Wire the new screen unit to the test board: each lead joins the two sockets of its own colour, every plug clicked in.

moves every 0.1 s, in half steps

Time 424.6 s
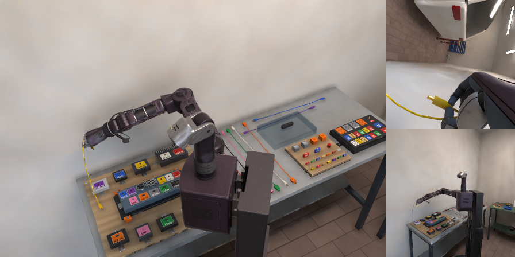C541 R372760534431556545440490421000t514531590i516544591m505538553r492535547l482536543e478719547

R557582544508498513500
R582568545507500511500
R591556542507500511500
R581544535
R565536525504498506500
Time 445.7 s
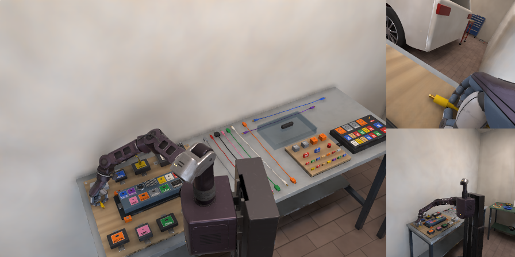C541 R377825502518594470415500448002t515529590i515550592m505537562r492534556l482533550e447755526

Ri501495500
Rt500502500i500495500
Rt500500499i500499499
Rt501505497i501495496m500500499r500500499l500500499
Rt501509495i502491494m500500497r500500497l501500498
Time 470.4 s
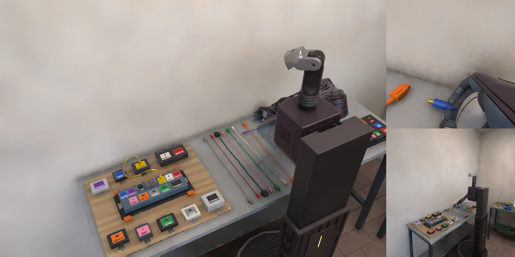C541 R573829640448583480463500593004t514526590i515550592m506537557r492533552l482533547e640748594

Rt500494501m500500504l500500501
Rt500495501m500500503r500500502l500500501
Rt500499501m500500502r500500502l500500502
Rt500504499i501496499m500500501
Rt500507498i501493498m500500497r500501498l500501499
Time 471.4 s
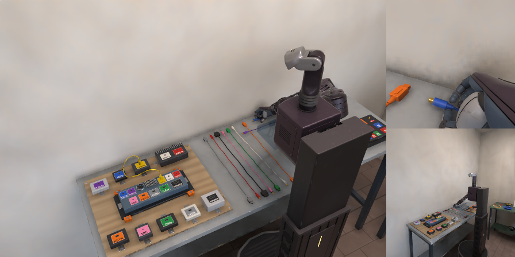C541 R573829640448583480463500593007t514526590i515554591m506537562r492534555l482533550e640748594

hold
hold
Rt499498500
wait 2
Rt499504500i500495500
hold
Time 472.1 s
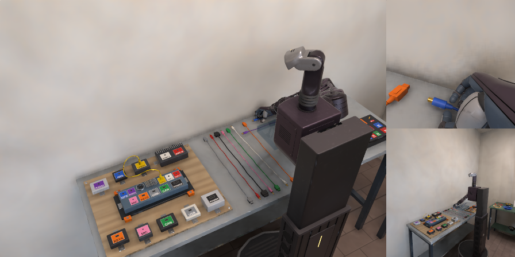C541 R574829641448583480463500593006t515525590i515552592m506537562r492533555l482533550e640748594

Rt500504500
Ri501495500
Rt500502500i501495500
Ri501495500
Rt499497501i500495500
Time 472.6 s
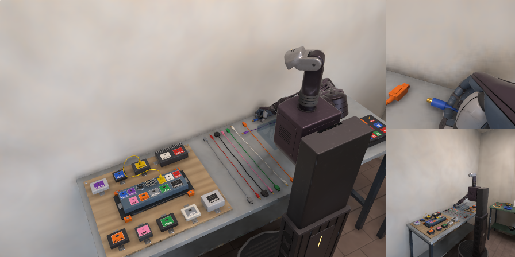C541 R574829641448583480463500593000t515528590i516545592m506537562r492533555l482533550e640748594

Rt500503499i500497498
Rt500508496i501493495m500500498r500500498l501500498
Rt501513494i502490493m500500497
Rt501510496i502492495r500500497
Rt501508497i502493496m500500497l500500498
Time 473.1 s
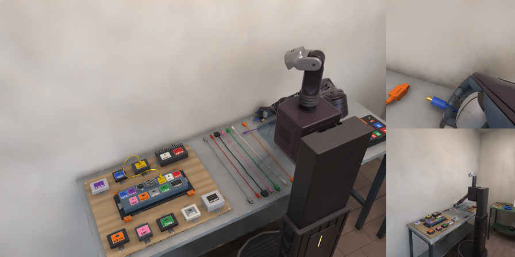C541 R574829641448583480463500593000t515530590i516544591m506537559r492533553l482533548e640748594

Rt501509496r500500498
Ri502492496m500500497r500500498l500500498
Rt500506497i501494497r500500498
Rm500500497r500500498l500501498
R499480497t500506498i501495498r500500498
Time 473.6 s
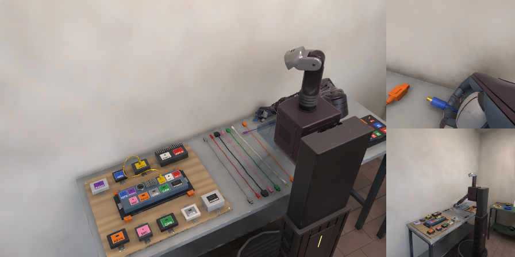C541 R574829640448583479463500593000t515529590i516544591m506537555r492533550l482534545e640748594

R499450497i501495497m500500498r500501498l500501498
R500422500m500501498
R500408500500498500500i501494497
R499404497r499501499l500501499
R499402497t501507497
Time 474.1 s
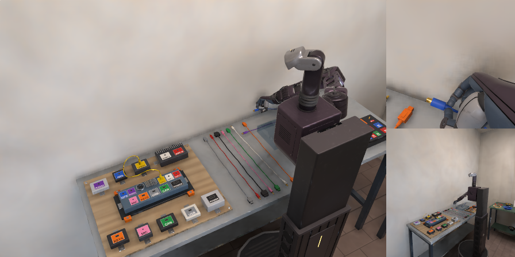C541 R574809641448583479463500593000t514529591i516544592m506538553r492535548l482535543e647734597

R499404497t501509496i502492495
R501402498t501510495i502491494r500501499
R499410497
R499422497t501507496i501493496r500501499
R499448497t501506497i501494497r500501500
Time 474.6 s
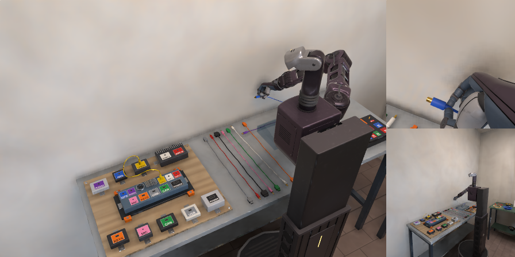C541 R574787641448583479463500593000t514530591i516544592m506538553r491536547l482536543e650714597

hold
R498494499
hold
hold
hold
hold
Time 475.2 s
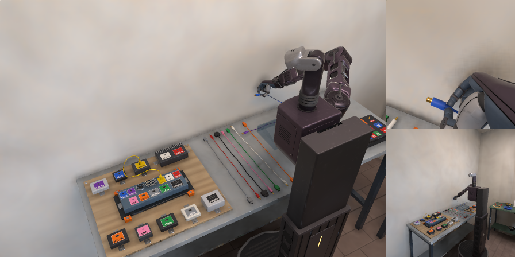C541 R574785641448583479463500593000t514530591i516544592m506538553r492536547l482536543e649710597

B499495500
B499487500
B498479500
B497471500
B496464500
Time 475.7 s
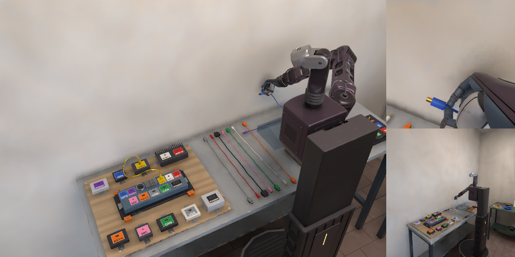C541 R581785643448583479463500593000t514530591i516544592m506538553r492536547l482536543e657710600

B495458500
B494453500
B494448500
B494445500
B494442500
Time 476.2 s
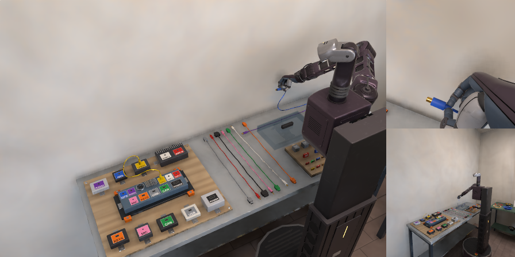C541 R606785652448583479463500593000t514530591i516544592m506538553r492536547l482536543e682710609

B494440500
B493439500
B493440500
B494443500
B494445500
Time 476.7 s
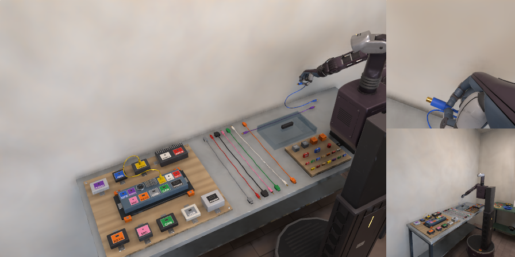C541 R637785662448583479463500593000t514530591i516544592m506538553r492536547l482536543e713710619

B494450500
B495454500
B496459500
B496465500
B496472500
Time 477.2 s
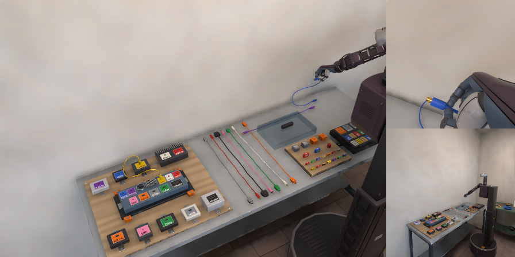C541 R660785671448583479463500593000t514530591i516544592m506538553r492536547l482536543e735710627

B497480500
B499488500
hold
hold
hold
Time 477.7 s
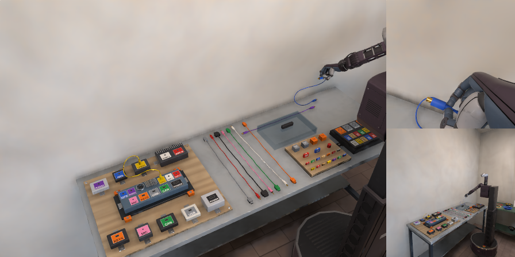C541 R665785672448583479463500593000t514530591i516544592m506538553r492536547l482536543e741710629

hold
hold
hold
hold
hold
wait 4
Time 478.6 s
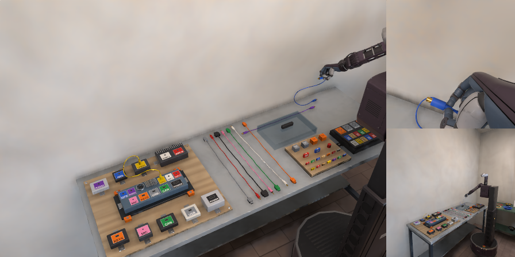C541 R665785672448583479463500593000t514530591i516544592m506538553r492536547l482536543e741710629

R483486493508494496500
R469470486514486494500
R454454479520478490500
R447448475523474488500
R442444473525472487500
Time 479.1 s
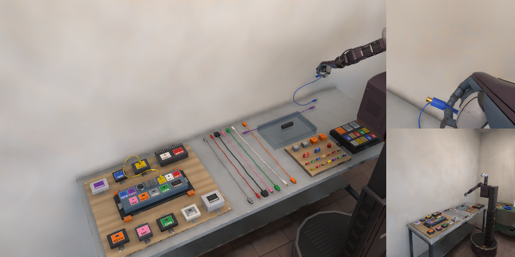C541 R658778669455588483451492587000t514530591i516544592m506538553r492536547l482536543e738705629

R442444473525472487500
R442444473525472487500
R443444475525472487500
R443444473525472487500
R442442473527472488500
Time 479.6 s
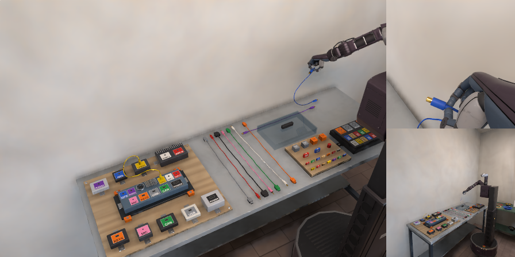C541 R646766664467594492433482572000t514530591i516544592m506538553r492536547l482536543e727691628

R442444473527472488500
R442444473525472487500
R443444473525472489500
R442444473526472490500e441444466
R443444473527474488500e448454466
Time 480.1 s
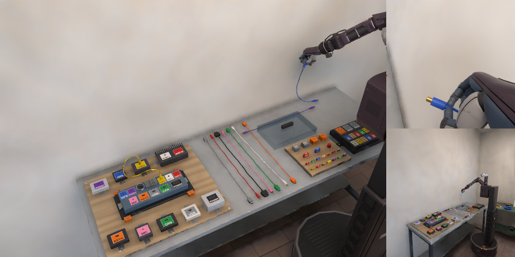C541 R631750658478597508415476546000t514530591i516544592m506538553r492536547l482536543e712677622

R443444473527474488500e450458467
R443446473525474487500e467476479
R445448474525474489500e487502500
R448450473523472488500e500522515
R447448475525472489500e494526517
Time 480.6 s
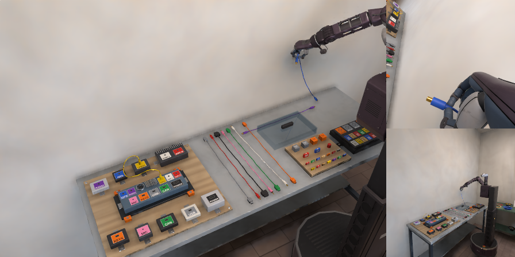C541 R618737652484596525405479521000t514530591i516544592m506538553r492536547l482536543e705673619

R445444474527472488500e482518509
R445444474527472488500e469506498
R444444471527472488500
R444444471527472488500
R454432468525476489500
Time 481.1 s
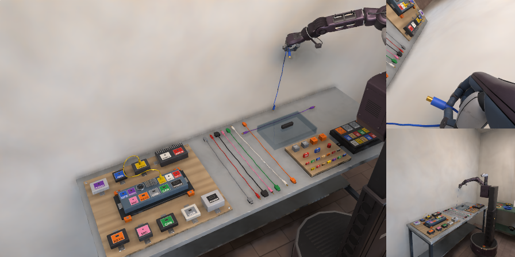C541 R605723647486590542401487494000t514530591i516544592m506538553r492536547l482536543e698675618

R465416464520480492500t501508497i501493496
R486402460512486495500t501506497i501494496e492468472
R505400459e505460470
R514410464
R514428471t501507497
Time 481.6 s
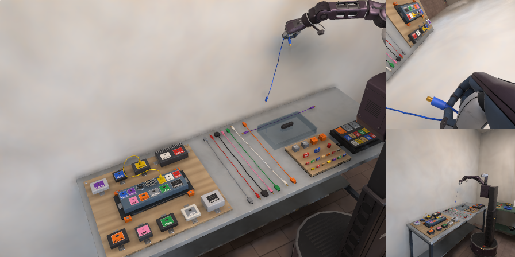C541 R602701638485586548402493483000t514529591i516544592m506538553r492536547l482536543e696668612

R508456482
hold
R501498498
hold
hold
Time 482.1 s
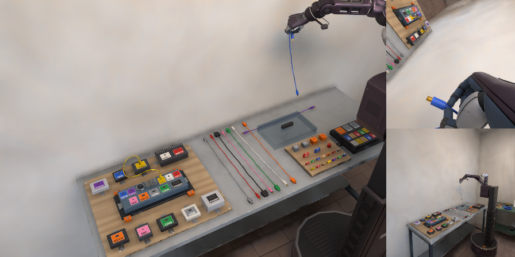C541 R603695636485586548402493483000t514530591i516544592m506538553r492536547l482536543e697666611

hold
hold
hold
hold
R500500500501490498500
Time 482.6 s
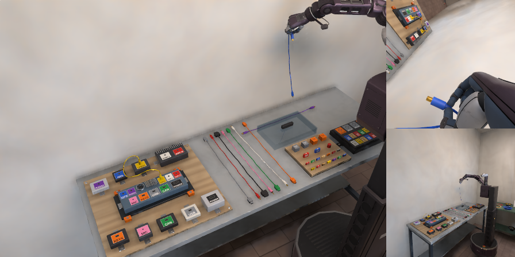C541 R603695636485586548402492483000t514530591i516544592m506538553r492536547l482536543e697666611

R500500500501480498500
R502500501500470500500
R502500501500464500500
R503502499500462500500
R502502501500460500500
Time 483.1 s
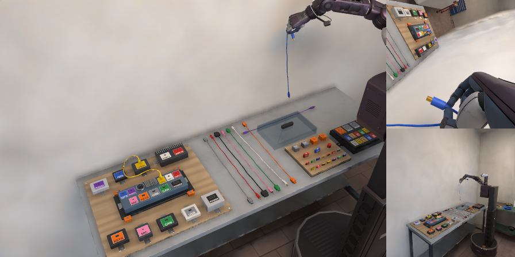C541 R603695636474586543409493460000t514530591i516544592m506538553r492536547l482536543e697673617

R502502501500460500500
R502500501500460500500e487530515
R500502500500462500500
R501500498500462500500
R500502500500468500500
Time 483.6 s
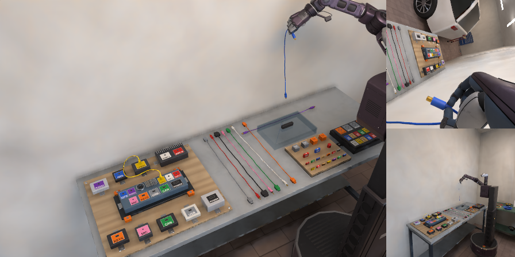C541 R603695636461586532427493432000t514530591i516544592m506538553r492536547l482536543e694681621

R500502500500476500500
R501502498500486500500
hold
hold
hold
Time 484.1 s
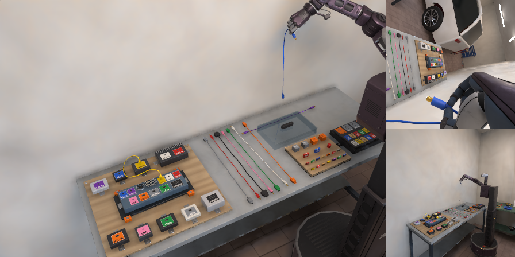C541 R603695636457586527436492424000t514530591i516544592m506538553r492536547l482536543e691684621

R498500499
hold
hold
hold
hold
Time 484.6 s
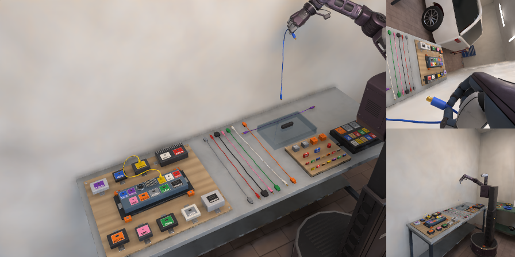C541 R603695636458586527436492424000t514530591i516544592m506538553r492536547l482536543e691684621

hold
B501502501
B502506504
B505512507
B507518511
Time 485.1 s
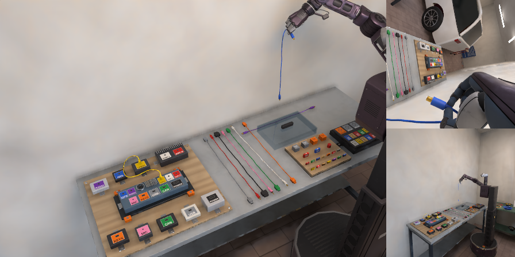C541 R600695635457586527436492423000t514530591i516544592m506538553r492536547l482536543e687684621

B509523514
B510528518
B512532520
B514537523
B516541526
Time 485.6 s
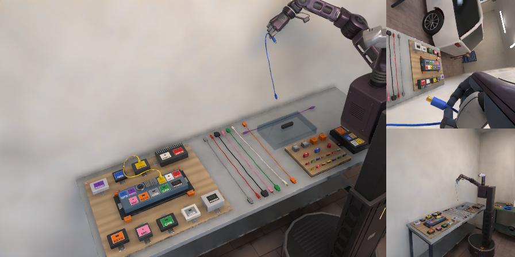C541 R575695627455586524442492419000t514530591i516544592m506538553r492536547l482536543e663684619

B517546529
B518550532
B519554534
B520557536
B521560537
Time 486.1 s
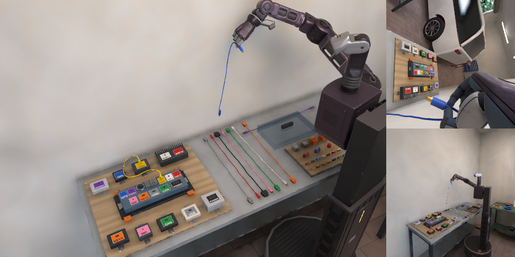C541 R539695611453586519451492413000t514530591i516544592m506538553r492536547l482536543e623684612

B523563539
B523565541
B523566542
B524567542
B525569543
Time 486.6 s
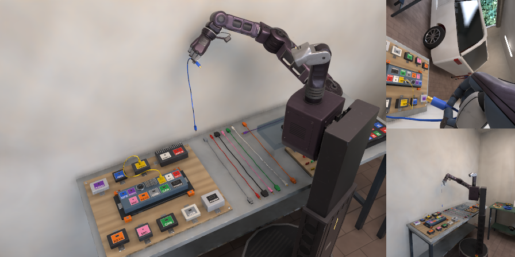C541 R485695579451586511466492406000t514530591i516544592m506538553r492536547l482536543e572684596

B524569544
B525571545
B525571544
B524570543
B524568543
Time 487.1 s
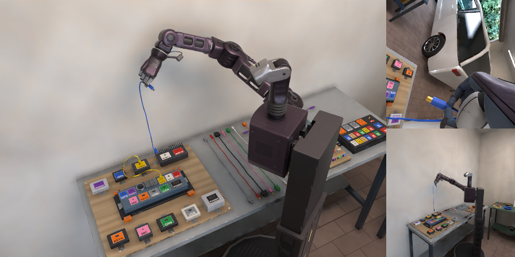C541 R438695539450586503482493402000t514530591i516544592m506538553r492536547l482536543e522684570

B524567542
B524566541
B522562539
B521560538
B520558536
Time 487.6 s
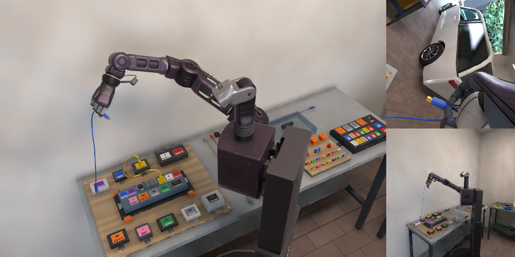C541 R403695496450586495497493400000t514530591i516544592m506538553r492536547l482536543e480684540

B520554534
B519549531
B517546529
B515542526
B514537523
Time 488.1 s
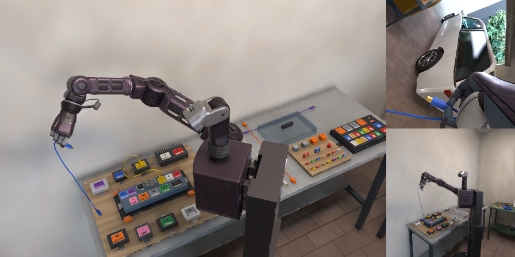C541 R379695460451586489509493401000t514530591i516544592m506538553r492536547l482536543e452684512

R504500499 B512532521
B511528518
B509523514
B507518511
B504512508
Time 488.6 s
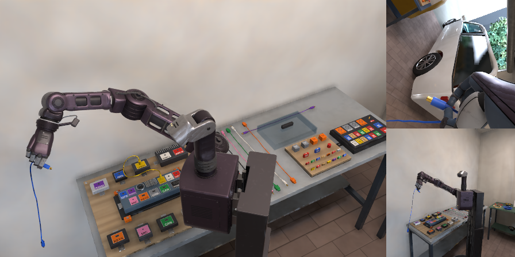C541 R369695439452586486515493401000t514530591i516544592m506538553r492536547l482536543e438684496

B502507505
hold
hold
hold
hold
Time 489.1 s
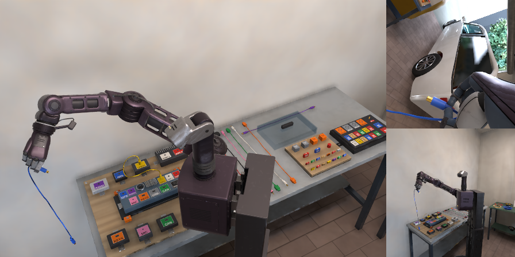C541 R368695437452586486516493402000t514530591i516544592m506538553r492536547l482536543e436684494

hold
hold
R508496513500510500500
R516492528500522500500
R524488543500532500500
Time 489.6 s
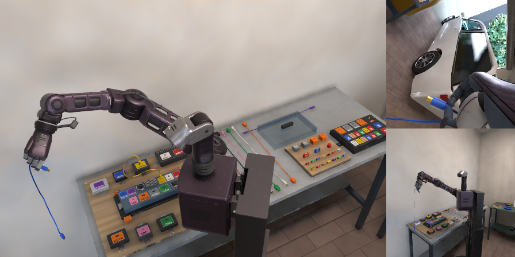C541 R369694439451586489509493401000t514530591i516544592m506538553r492536547l482536543e438683498

R528486551500536500500
R527486553500540500500t501508496i501493496
R527486553500540500500t501509495i502492495e556466548
R527486553500540500500t501510495i502491494e559464540
R529484553500540500500t501511494i502490493
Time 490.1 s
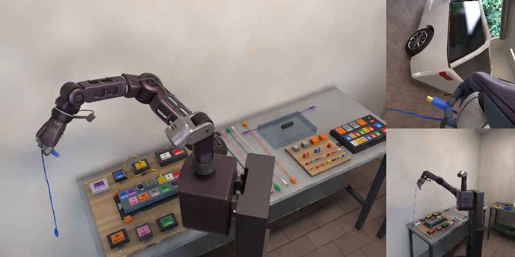C541 R375691453450586506477493403000t514530591i516543592m506538553r492536547l482536543e451675511

R526484555500540500500t502512494i503489493
R526486555500540500500t502513493
R525486554501540498500
R526486550501540498500
R522488543502534501500e542472507
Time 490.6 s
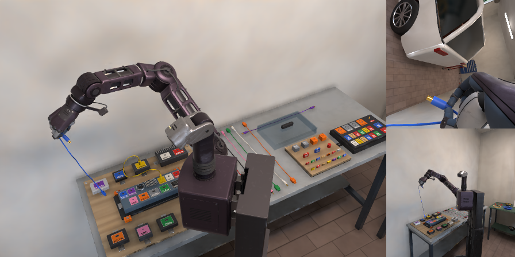C541 R382687467455587522446493416000t514530591i516543591m506538553r492536547l482536543e463669516

R517490533502526501500t502509495i502492495
R509494518500516500500t501508496i501493496
R504500506t501506497i501495497
R500502500
hold
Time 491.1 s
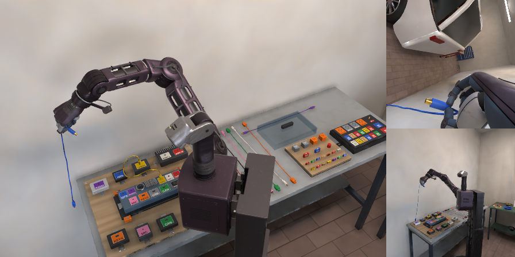C541 R384686472458586528435493424000t514530591i517543592m506538553r492536547l482536543e468666517

hold
hold
hold
hold
hold
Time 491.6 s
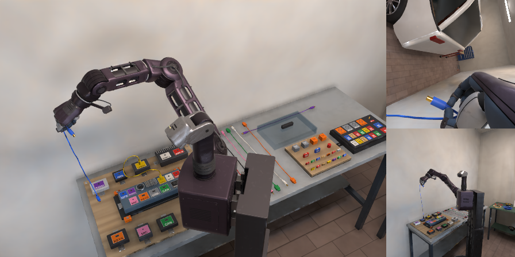C541 R384686472458586528435493424000t514530591i516543592m506538553r492536547l482536543e467666517

hold
hold
hold
hold
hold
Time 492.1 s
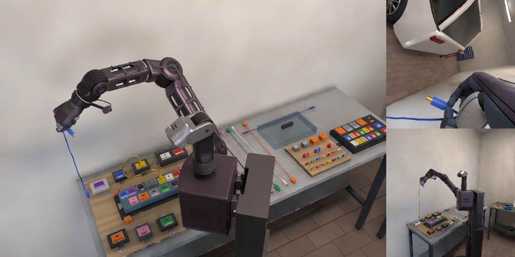C541 R384686472458586528435493424000t514530591i516543592m506538553r492536547l482536543e467666517

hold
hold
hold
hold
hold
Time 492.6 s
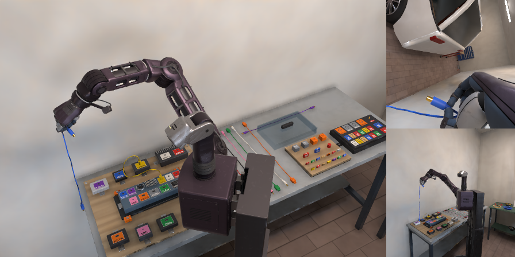C541 R384686472458586528435493424000t514530591i516543592m506538553r492536547l482536543e467666517

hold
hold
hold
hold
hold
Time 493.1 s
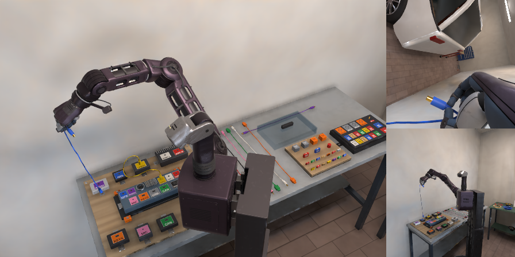C541 R384686472458586528435493424000t514530591i516543592m506538553r492536547l482536543e467666517

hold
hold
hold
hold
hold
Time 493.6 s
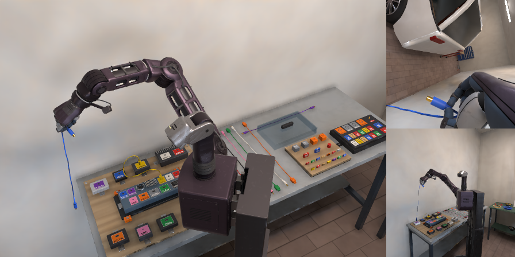C541 R384686472458586528435493424000t514530591i516543592m506538553r492536547l482536543e467666517

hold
R509496490
R521494488
R532508498
R539530517
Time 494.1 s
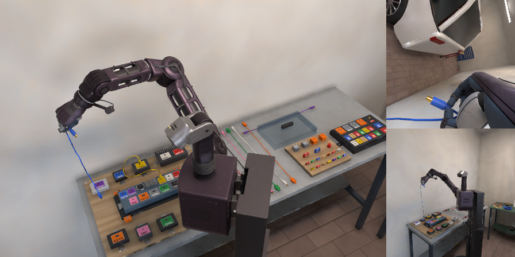C541 R387686471458586528435493424000t514530591i516543592m506538553r492536547l482536543e469666518

R536544533
R524550537t501507497i501494497
R501550517t502508496i502493496e507518519
R477550493t501507497i501494497e486508498
R464550469e468500481
